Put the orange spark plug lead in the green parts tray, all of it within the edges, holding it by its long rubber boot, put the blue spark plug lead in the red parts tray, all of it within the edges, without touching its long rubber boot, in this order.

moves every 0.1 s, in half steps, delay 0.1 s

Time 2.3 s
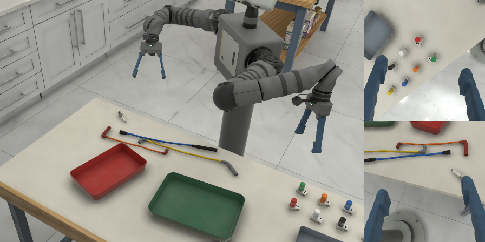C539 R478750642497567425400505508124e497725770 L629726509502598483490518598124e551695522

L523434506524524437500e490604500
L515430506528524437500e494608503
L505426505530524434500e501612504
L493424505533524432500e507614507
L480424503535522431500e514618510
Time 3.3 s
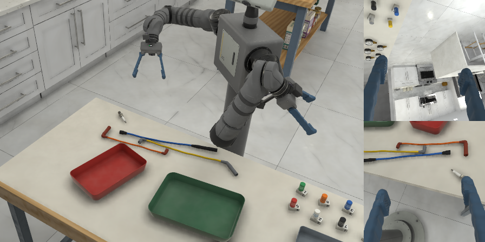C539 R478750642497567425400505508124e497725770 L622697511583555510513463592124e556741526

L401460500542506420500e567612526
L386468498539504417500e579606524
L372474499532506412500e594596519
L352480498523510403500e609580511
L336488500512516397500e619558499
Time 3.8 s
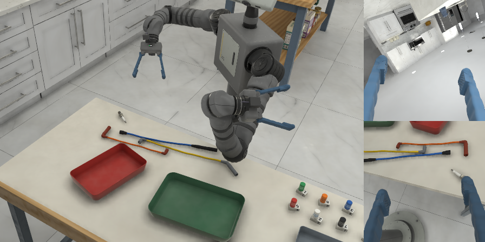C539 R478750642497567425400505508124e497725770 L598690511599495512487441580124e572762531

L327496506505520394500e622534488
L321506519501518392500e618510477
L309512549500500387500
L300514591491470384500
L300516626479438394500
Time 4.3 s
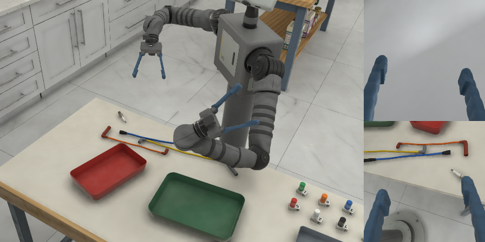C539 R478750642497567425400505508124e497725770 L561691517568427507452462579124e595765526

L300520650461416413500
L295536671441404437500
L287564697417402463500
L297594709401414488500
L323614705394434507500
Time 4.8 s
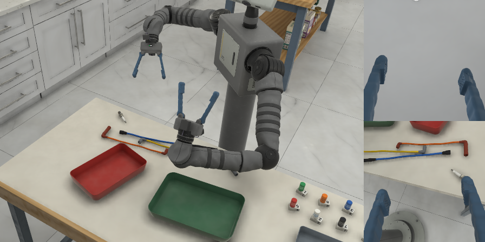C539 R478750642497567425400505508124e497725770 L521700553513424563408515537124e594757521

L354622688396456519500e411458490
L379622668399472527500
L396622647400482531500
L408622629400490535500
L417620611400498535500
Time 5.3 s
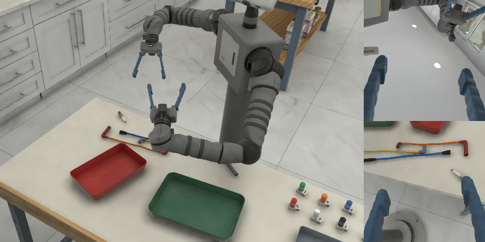C539 R478750642497567426400505508124e497725770 L496725586504483598401511506124e575750521

L426616593403504536500
L435608575404510534500
L447600559408514533500
L456592544409518529500
L464584526413518526500
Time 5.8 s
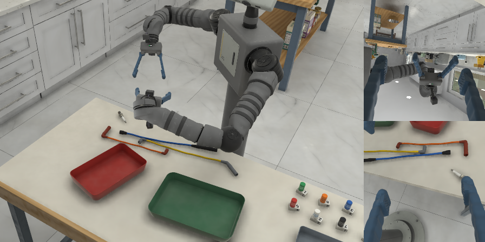C539 R478750642497567426400505508124e497725770 L483748602509546588401494513124e556736523

L467574509415518526500
L466562493417518526500
L466552477419516525500e443404523
L464540465423516525500
L460528452425512524500
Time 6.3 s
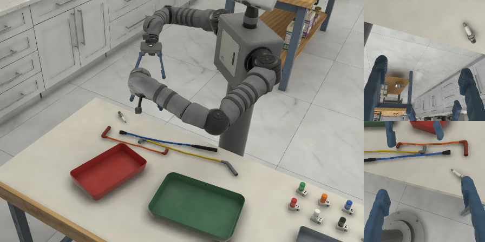C539 R478750642497567425400505508124e497725770 L477761601506587549405489530124e543719528

L456516442429512526500
L453506435431510525500
L452500427433510525500
L451494421435508525500
L452492419439508524500
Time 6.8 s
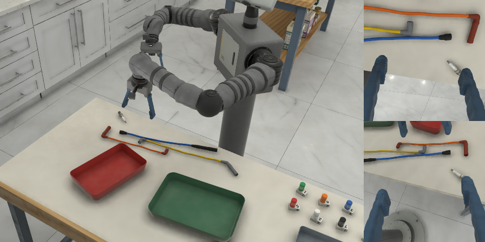C539 R478750642497567425400505508124e497725770 L467763588491600503410491542124e537703533

L455488420443506522500
L459488422448506519500
L462488427454506518500
L467488432460506515500
L472490440463506512500
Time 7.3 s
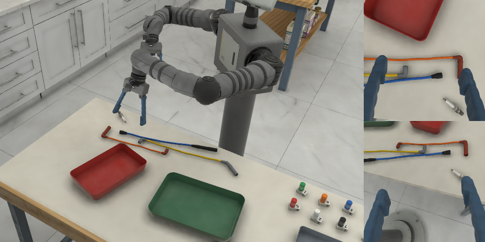C539 R478750642497567425400505508124e497725770 L459761573478593470413495549124e535694536

L477490447469504509500
L480490455475504508500
L484490464479504507500
L487492472485504507500
L491494481488502504500
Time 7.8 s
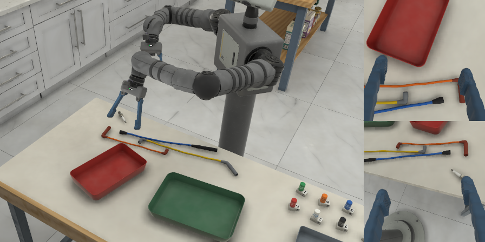C539 R478750642497567425400505508124e497725770 L455759564472585455415499552124e534690538

hold
L497500494496500501500
L500500498
hold
hold
L487510522500496500485
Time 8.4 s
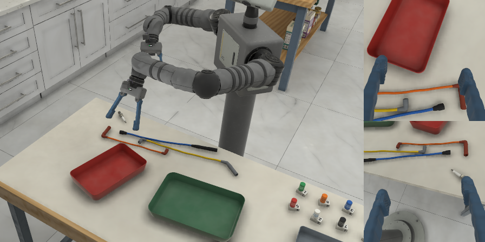C539 R478750642497567425400505508124e497725770 L454759562471583452415500552124e534690538

L472518549500490500460
L452532581500484500500e432508594
L440538603500480500460e419508625
L431544613500480500500
L428548617500480502460
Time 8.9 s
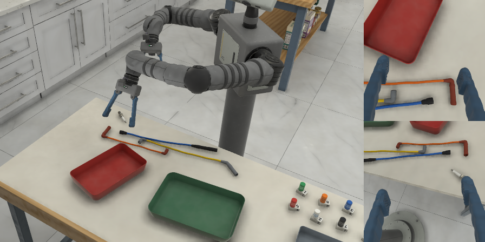C539 R478750642497567425400505508124e497725770 L445764577476583449410501543084e522692556

L433562608500482502460
L438572593500484502474
L454574566500488502500
L470566539
L485544519
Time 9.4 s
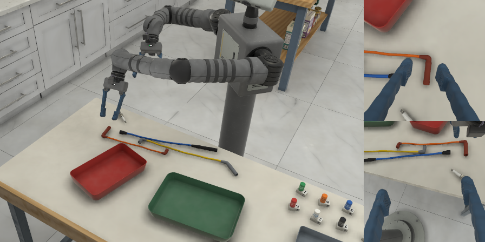C539 R478750642497567426400505508124e497725770 L435776594482583447406501533042e512704582

L493524505
hold
hold
hold
L497522492500500500500
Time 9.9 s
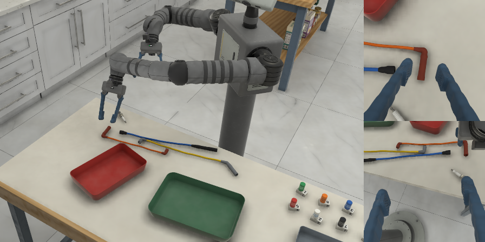C539 R478750642497567425400505508124e497725770 L433781595482583447406500533042e512706584

L495542485500498500500
L495556481
L494556479
L495550483
L495540485
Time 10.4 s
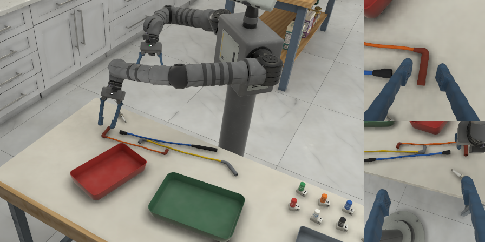C539 R478750642497567425400505508124e497725770 L432789592482583447405500532042e512713584

L496526490
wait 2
L500502498500500500460
L500502498500500500490
L500502498500500500490
L500502498500500500490
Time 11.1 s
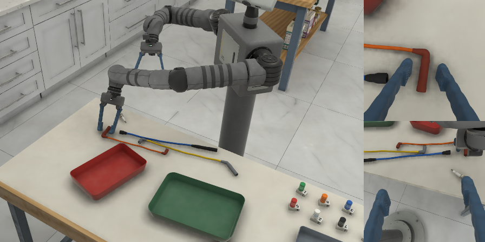C539 R478750642497567425400505508124e497725770 L432793590482583447405500532042e512715584

hold
L500502500500500500468
hold
hold
hold
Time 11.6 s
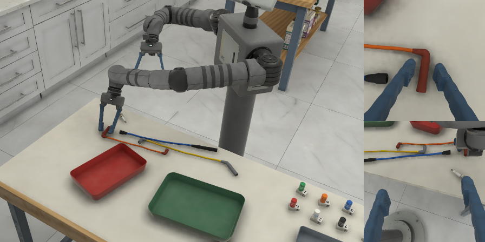C539 R478750642497567425400505508124e497725770 L432793590482583447405500532021e512715584

hold
hold
hold
hold
hold
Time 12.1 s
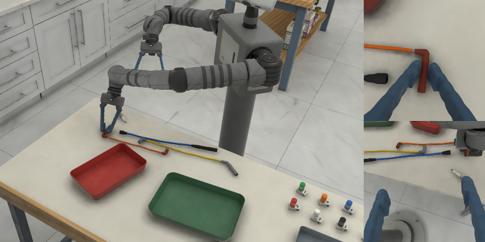C539 R478750642497567425400505508124e497725770 L432793590482583447405500532012e512715584

hold
hold
hold
L502494500
L511474502
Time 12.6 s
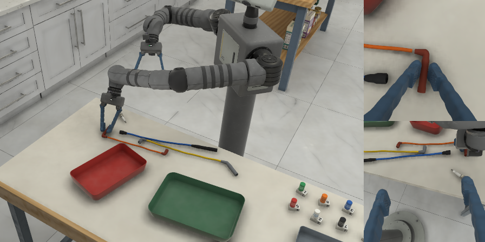C539 R478750642497567425400505508124e497725770 L432793590482583447405500532012e512715584

L521448505
L534424507
L541410505
L547400502500498498500
L553392500
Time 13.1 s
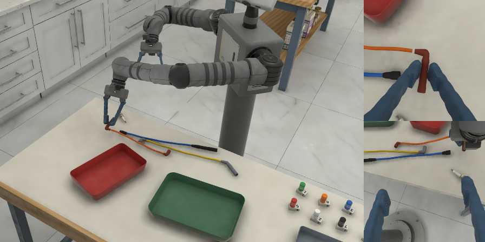C539 R478750642497566425400505508124e497725770 L438779591481583447405499533012e513703576

L558386495
L563384492
L566382485
L568382481
L569384475
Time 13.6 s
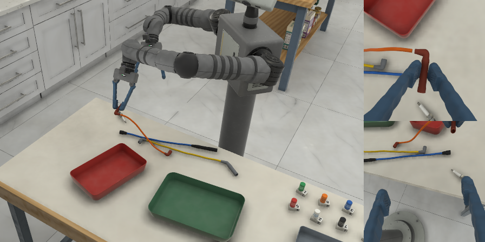C539 R478750642497566425400505508124e497725770 L450756590481583447405499532012e519684566

L570386468
L573392462502498498500
L574396456
L576404445
L577410437502498498500
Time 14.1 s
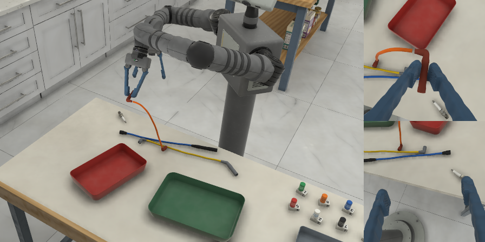C539 R478750642497566425400505508124e497725770 L464734582481583448405499532012e531668554

L577418427
L578426418501498496500
L580436408
L581446398502498498500
L579456390502498498500
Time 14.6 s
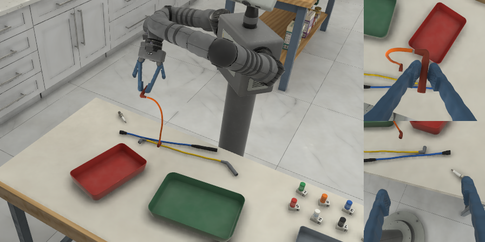C539 R478750642497566425400505508124e497725770 L480720565482584449405499532012e550659539

L578464384
L576472382502498498500
L576478380
L571484379502498498500
L567488380
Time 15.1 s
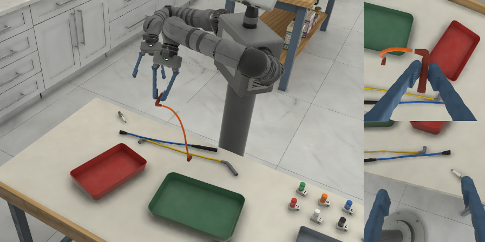C539 R478750642497566425400505508124e497725770 L496714541483585450405499531012e573660523

L560490385
L557494389502500498500
L552496398
L548500407
L542500420
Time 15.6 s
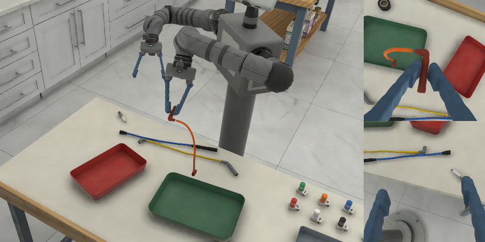C539 R478750642497566425400505508124e497725770 L507713519484586452405500531012e592667515

L536502433
L533504452
L527504467
hold
L509502492
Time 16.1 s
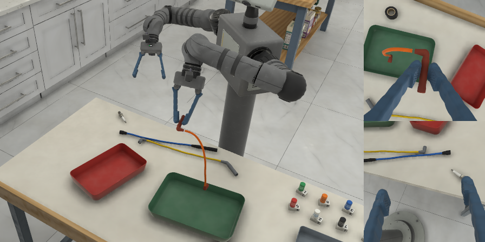C539 R478750642497566425400505508124e497725770 L513713509484586451405500531012e600672512

hold
hold
hold
hold
hold
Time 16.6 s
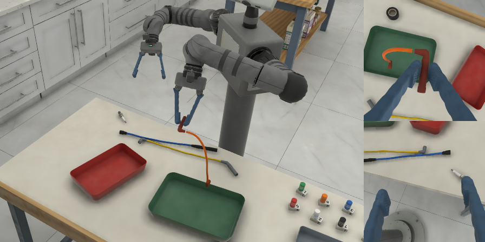C539 R478750642497567425400505508124e497725770 L514713509484586451405500531012e601672512

hold
hold
hold
hold
hold
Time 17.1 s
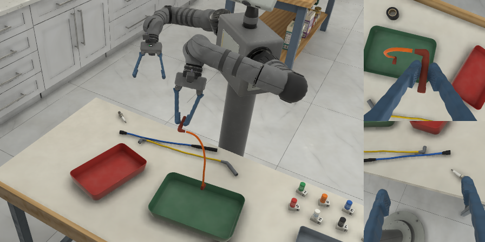C539 R478750642497567425400505508124e497725770 L514713509484586451405500531012e601672512

hold
hold
hold
hold
hold
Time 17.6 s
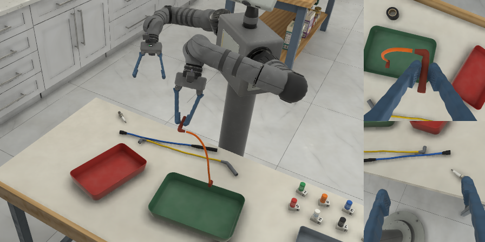C539 R478750642497567425400505508124e497725770 L514713509484586451405500531012e601672512

hold
L503522495500498500500
L505546491
L506574485500496500500
L505590483500496500500
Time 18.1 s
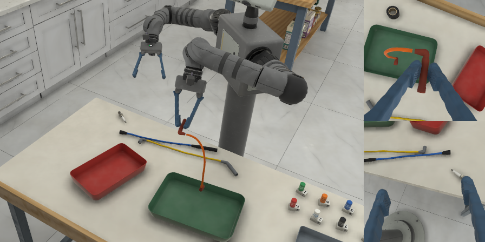C539 R478750642497567425400505508124e497725770 L514719508485586451404500530012e601675511

L505602481500494500500
L505612479500494500500
L505620479e506548487
L502624477e504546489
L501624480
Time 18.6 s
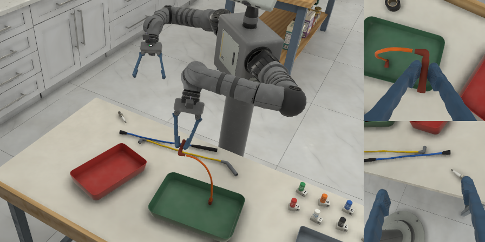C539 R478750642497567425400505508124e497725770 L515742504487586450403501526012e602685508

L499620480
L499614482502504502500
L497608482500508502500
L497598484500512502500
L495590485500514502500
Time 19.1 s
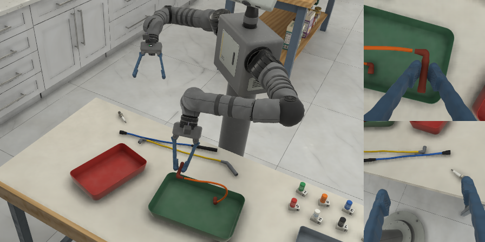C539 R478750642497567425400505508124e497725770 L514766500485586451405500530012e602694506

L494580487500516500500
L494572489502518500500
L492566491500516500500
L492562491500514502500
L492560491500510502500
